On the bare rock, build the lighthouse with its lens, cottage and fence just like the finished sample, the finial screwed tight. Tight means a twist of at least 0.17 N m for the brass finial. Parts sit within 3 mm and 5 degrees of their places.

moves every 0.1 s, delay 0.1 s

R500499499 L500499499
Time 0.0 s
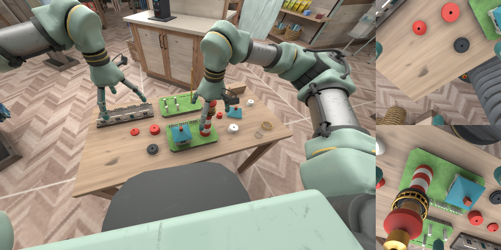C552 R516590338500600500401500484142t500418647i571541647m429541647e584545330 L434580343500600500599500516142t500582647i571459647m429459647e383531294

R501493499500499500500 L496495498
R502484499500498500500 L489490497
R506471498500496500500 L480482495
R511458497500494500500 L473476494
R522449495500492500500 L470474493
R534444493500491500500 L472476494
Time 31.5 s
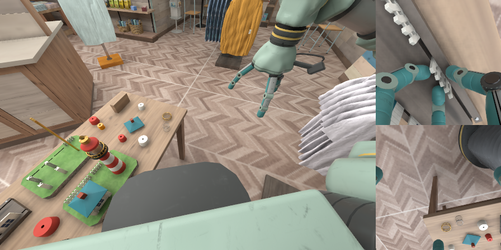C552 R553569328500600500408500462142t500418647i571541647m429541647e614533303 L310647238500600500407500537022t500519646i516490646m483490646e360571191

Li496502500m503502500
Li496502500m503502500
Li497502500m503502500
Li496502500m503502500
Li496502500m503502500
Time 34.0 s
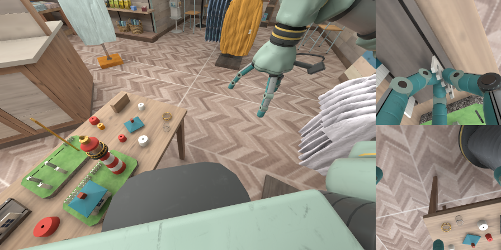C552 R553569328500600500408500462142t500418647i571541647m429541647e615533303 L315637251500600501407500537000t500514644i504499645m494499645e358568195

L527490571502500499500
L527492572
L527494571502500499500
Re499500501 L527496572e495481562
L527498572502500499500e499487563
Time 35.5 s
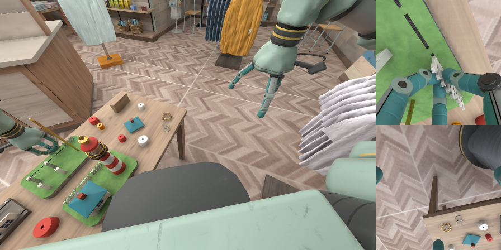C552 R553569327500600500408500462142t500418647i571541647m429541647e615533302 L339639317502600505407500538000t500514644i504499645m494499645e356556249

L501499499
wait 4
L501498498
hold
hold
hold
L502501499499501501500
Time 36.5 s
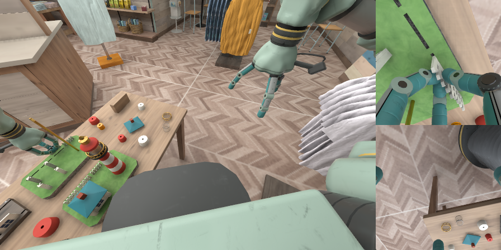C552 R553569327500600500408500462142t500418647i571541647m429541647e615533302 L339640317502600506407500538000t500514644i504499645m494499645e356556249

L504505499
L504506498
L503506498
L501503498500500501500
L500502498
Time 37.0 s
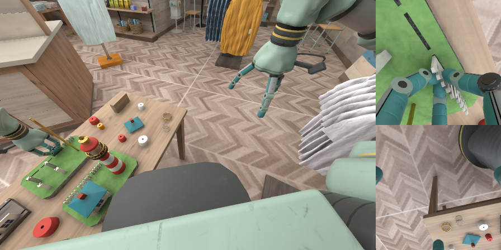C552 R553569328500600500408500462142t500418647i571541647m429541647e615533302 L340642316502600505408500538000t500514644i504499645m494499645e357557250

L501501498499500501500
L501501499498500501500
L502501500497500502500
L501502500496500502500
L501501500
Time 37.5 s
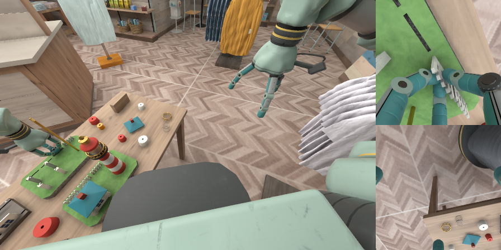C552 R553569328500600500408500462142t500418647i571541647m429541647e615533302 L340643316500600503408499538000t500514644i504499645m494499645e357557251

hold
hold
hold
hold
hold
L501500500498500500500
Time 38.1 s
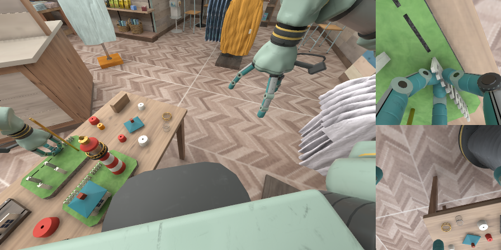C552 R553569327500600500408500462142t500418647i571541647m429541647e615533302 L340643317499600500408499538000t500514644i504499645m494499645e358557253

L502502500497499501500
L502504500
L502504500
L501502500499500500500
hold
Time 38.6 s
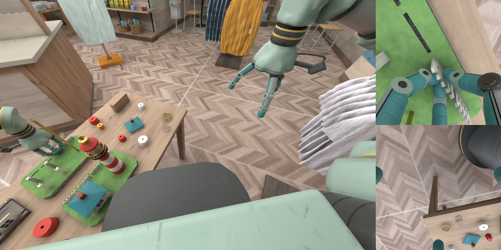C552 R553569327500600500408500462142t500418647i571541647m429541647e615533302 L340645317498600498407499538000t500514644i504499645m494499645e358557255

L501499499
hold
hold
Lt500489494i480510485m520509486
Lt500492496i484508489m516507489
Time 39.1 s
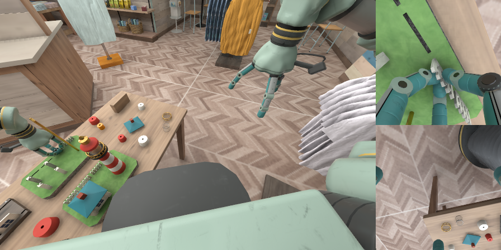C552 R553569328500600500408500462142t500418647i571541647m429541647e615533302 L340645317499600497407500538000t500514644i504499645m494499645e358558256

Lt500495498i487506492m513505492
Lt500496499i489505494m511504494
Lt500497499i490504495m510503495
Lt500497499i491503495m509503496
Lt500498499i492503496m508502496
hold
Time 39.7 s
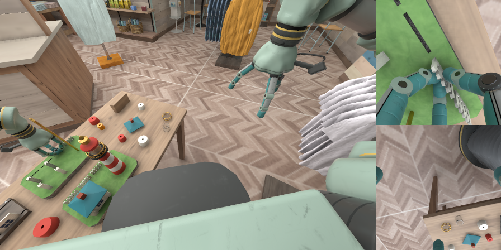C552 R553569328500600500408500462142t500418647i571541647m429541647e614533302 L340645317499600497407500538001t500515645i505499646m494499646e358558256

Lt500499499i494502497m506502497
Lt500499500i498501499m502501499
Lt500501500i501500500m499500500
Lt500502500i502499500m498499500
Lt500503500i503498500m497498500
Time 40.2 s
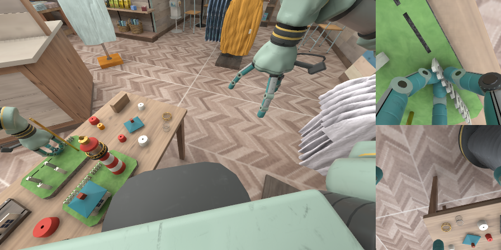C552 R553569328500600500408500462142t500418647i571541647m429541647e615533302 L340645317499600497407500538004t500516645i506498647m493498646e358558256

Lt500504500i504498500m496497500
Lt500506501i511493500m490493500
Lt500503501i510493500m489492500
Lt500500501i507494500m490492500
Lt500497500m496496500
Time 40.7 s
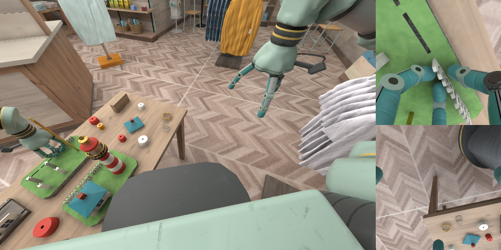C552 R553569327500600500408500462142t500418647i571541647m429541647e615533302 L340645317499600497407500538020t500522646i514493646m485493646e359558256

L501497499t500499500i500499500m500499500
L501490499t500497499i495503498m506503499
L501481498t500498499m507504499
L499470495t500498499
L497463488t500501501i504498502m498499502
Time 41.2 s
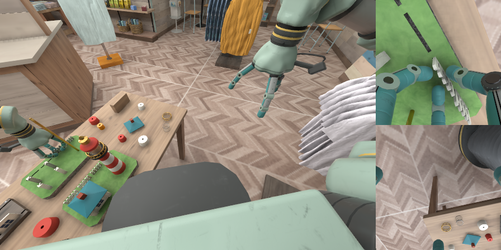C553 R555565330500600500408500460142t500418647i571541647m429541647e617529305 L343640315499600497407500536021t500520646i515492646m483490645e362553254

L491464472m496498502
L484470454i504497502m496498501
L479479439
L476486432501500500500
L475491429
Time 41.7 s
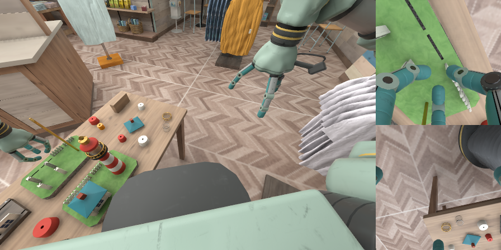C552 R553569327500600500408500462142t500418647i571541647m429541647e615533302 L336632306498600498407499538023t500520647i517490647m483490647e354552241

L475493428
L475495427
L475496427500500499500
L474497427
L474498427
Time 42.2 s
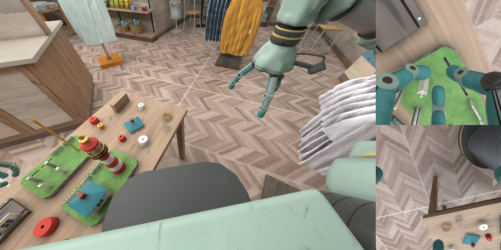C552 R553569328500600500408500462142t500418647i571541647m429541647e615533302 L326629279499600499407499538024t500520647i517490647m483490646e353558215

L474499427500500500500
L475501427500500500500
L475502427
L475503427e514509462
L474505428500500500500e514510467
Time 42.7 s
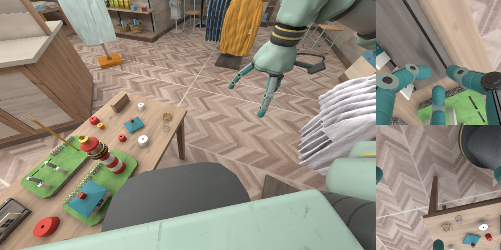C552 R553569328500600500408500462142t500418647i571541647m429541647e615533303 L316630252500600499408500538024t500520647i517490647m483490646e357563196

L475507430
L478509436501500500500
L481511444
L486513457
L490513469
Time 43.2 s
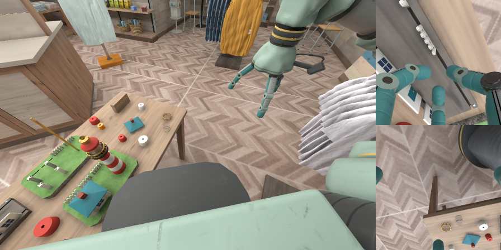C552 R553570328500600500408500462142t500418647i571541647m429541647e615533303 L306633227500600500407500538024t500520647i517490647m483490646e362566185

L495510482
hold
L500501496
hold
hold
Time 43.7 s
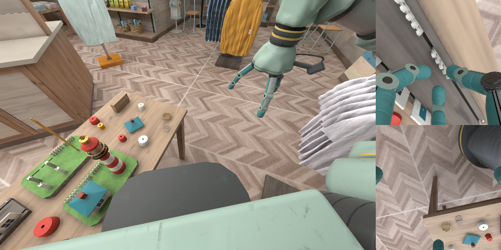C552 R553570328500600500408500462142t500418647i571541647m429541647e615533303 L303637219500600500408500538024t500520647i517490647m483490646e363567183

hold
L500503499
L499509499
L499517499500499500500
L500522500
L501522500e500512505
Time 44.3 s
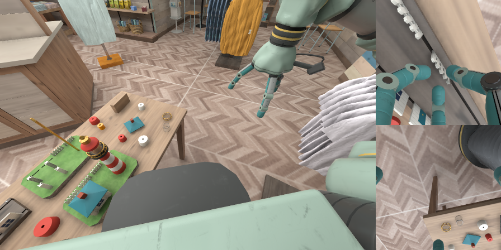C552 R553570328500600500408500462142t500418647i571541647m429541647e615533303 L302641219500600500407500538024t500520647i517490647m483490646e363568184

L501519500500500500500
L501512499
L501506499
hold
hold
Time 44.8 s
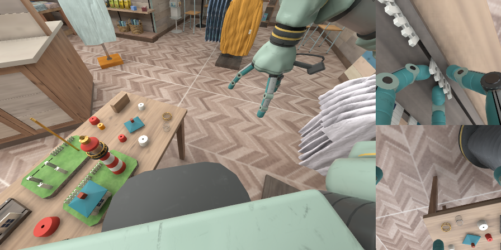C552 R553570328500600500408500462142t500418647i571541647m429541647e615533303 L303647219500600500407500537024t500520647i517490647m483490646e362572186

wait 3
L501499499t500495500i495503500m504502500
hold
Lt500495500m504502500
Lt500495500i495503500m504502500
Lt500495500i495503500m504502500
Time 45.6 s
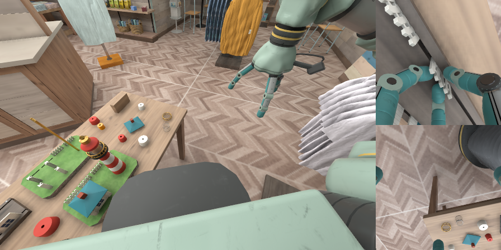C552 R553570328500600500408500462142t500418647i571541647m429541647e614533303 L302647219500600500407500538015t500516647i513492647m486492647e362572186

Lt500495500i495503500m504502500
Lt500495500i495503500m504503500
Lt500500499i500500499m504503500
Lm505503500
Lt500500499m505504499
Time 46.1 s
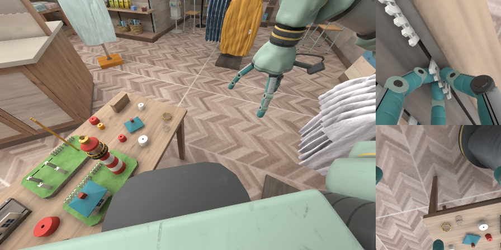C552 R553570328500600500408500462142t500418647i571541647m429541647e614533303 L302647219500600500407500538006t500511648i509494648m490494647e362572186

Lt500495498i495503497m504503497
Lt500486494i485509492m513508491
Lt500479488i477514484m520513483
Lt500478487i476515481m523515481
L501495499m524515480
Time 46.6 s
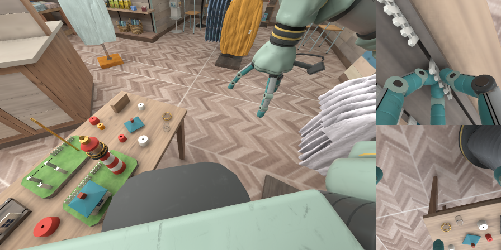C552 R553570328500600500408500462142t500418647i571541647m429541647e614533303 L302647219500600500407500538000t500510646i506495645m494496646e362572186

L501489499
L503482504
L506476512
L510474525
L515475539501500500500e495494508
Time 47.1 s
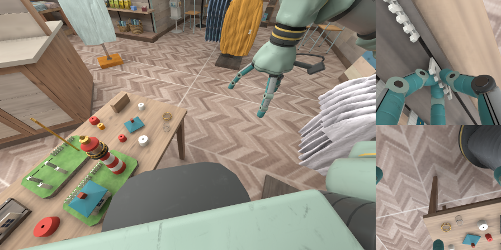C552 R553570328500600500408500462142t500418647i571541647m429541647e615533303 L303644220500600500407500537000t500510646i505496645m495496646e363570185

L519479552
L523483561501500499500
L525486565501500499500
L526489566501500499500
L526491567502500499500e487492534
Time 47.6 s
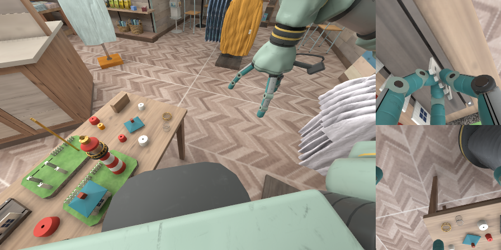C552 R553570328500600500408500462142t500418647i571541647m429541647e615533303 L310636239500600501407500537000t500510646i505496645m495496646e360567190

L526493567e487491538
L526494568e488488541
L526495568502500500500e487483546
L526496568
L526498567502500499500
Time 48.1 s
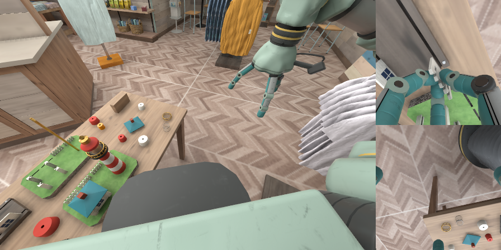C552 R553569328500600500408500462142t500418647i571541647m429541647e615533303 L318634262501600502407500537000t500510646i505496645m495496646e355563204

L526500567
L526502566502500499500
L524505561
L521508554502500500500
L518510544
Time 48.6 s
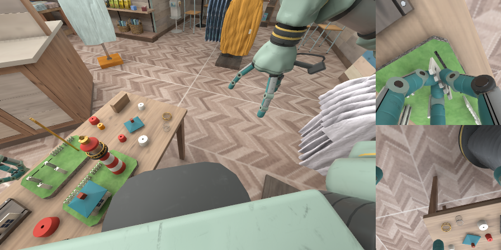C552 R553569328500600500408500462142t500418647i571541647m429541647e615533302 L329635290502600504407500538000t500510646i505496645m495496646e353556224

L513512532
L509511520
L505507510501500500500
hold
hold
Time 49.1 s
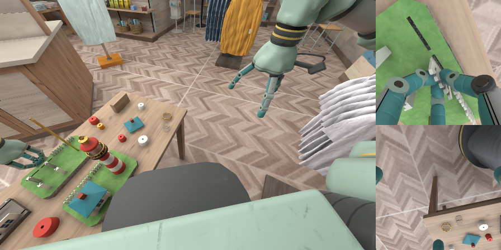C552 R553569328500600500408500462142t500418647i571541647m429541647e615533302 L333639302502600505407500538000t500510646i505496645m495496646e354555237

L501498500501500500500
hold
hold
L501502499500500502500
L502505499501501504500
L502507499
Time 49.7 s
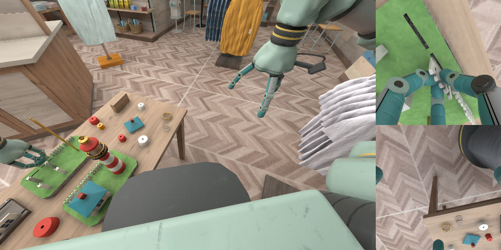C552 R553569328500600500408500462142t500418647i571541647m429541647e615533302 L334640303502600506407499538000t500510646i505496645m495496646e354555237

L501506499
hold
L500502498
L501501499499500501500
L501501499498500501500
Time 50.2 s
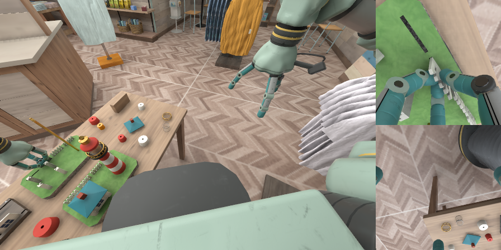C552 R553569328500600500408500462142t500418647i571541647m429541647e615533302 L333642303499600507408497538000t500510646i505496645m495496646e354556237

L502501500496500502500
L502501501495500502500
hold
hold
hold
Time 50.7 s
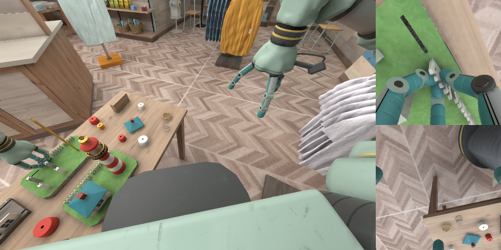C552 R553569328500600500408500462142t500418647i571541647m429541647e615533302 L334643303497600502408497539000t500510646i505496645m495496646e354556240

hold
L501500499499500500500
L501502499
L501503499498500501500
L501503499
L501502499
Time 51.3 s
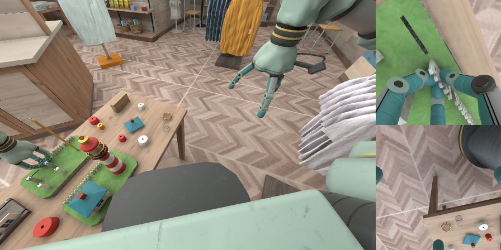C552 R553569328500600500408500462142t500418647i571541647m429541647e615533302 L334644303497600500408497539000t500510646i505496645m495496646e354556241

hold
hold
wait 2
Lt500482490i480513485m521513484
Lt500486492i485510489m516510488
Lt500489494i488508492m513508491
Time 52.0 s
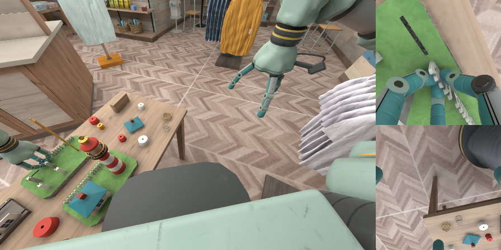C552 R553569328500600500408500462142t500418647i571541647m429541647e615533302 L334645303496600500408496539000t500510646i505496645m495496646e354556242

Lt500491495i491507494m510507493
Lt500492496i492506495m509506494
Lt500493496i494505496m507505495
Lt500493497i494504497m507505496
Lt500494497i495504497m506504496
Lt500495498i496503498m504503497
Lt500498499i499501499m502501499
Lt500501500i501500500m499500500
Lt500502500i502499500m498499500
Lt500503500i503499500m497499500
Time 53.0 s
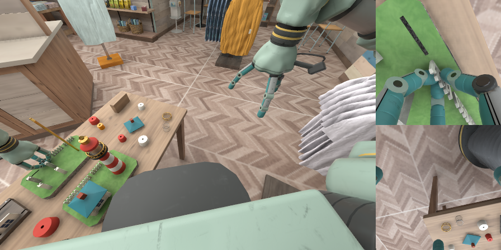C552 R553569328500600500408500462142t500418647i571541647m429541647e614533302 L334645303496600500408496539003t500512647i506495646m493495646e354556242

Lt500504500i504498500m497498500
Lt500509499i508496500m491495500
Lt500507500i508496501m492496501
Lt500503500
Lm496499501
